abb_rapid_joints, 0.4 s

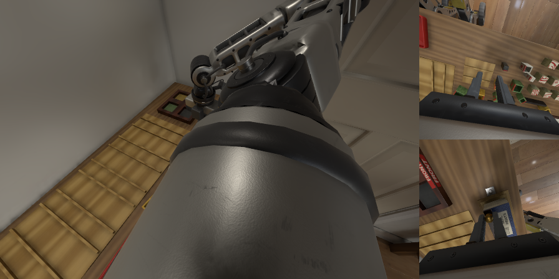R joints 52 113 -81 135 -100 61 -51, 209 -411 75, 0 0 -100, -97 22 0, 17. L joints 94 85 -94 134 90 -90 -135, 300 312 156, 0 0 -100, 7 100 0, 30. Torso joints 411. Base. Head -70 52. Camera 66 -70 477, 21 -58 -79, -94 -34 0
T_ROB_R: MoveAbsJ [51.8,112.6,-81.4,135.2,-99.7,61.1,-51.0], vmax, fine, tool0;
T_ROB_R: g_MoveTo 17.2;
T_ROB_L: MoveAbsJ [94.0,85.0,-94.0,134.1,90.2,-89.7,-135.0], vmax, fine, tool0;
T_ROB_L: g_MoveTo 29.9;
Set_torso [410.5];
Set_base [0.0,0.0,0.0];
Set_head [-69.9,52.0];

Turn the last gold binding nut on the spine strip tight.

T_ROB_R: MoveAbsJ [55.1,112.6,-83.8,135.3,-100.0,62.3,0.8], vmax, fine, tool0;
T_ROB_R: g_MoveTo 12.8;
T_ROB_L: MoveAbsJ [94.1,84.9,-93.8,134.1,90.4,-89.9,-134.9], vmax, fine, tool0;
Set_torso [409.1];
Set_base [-0.1,0.0,0.0];
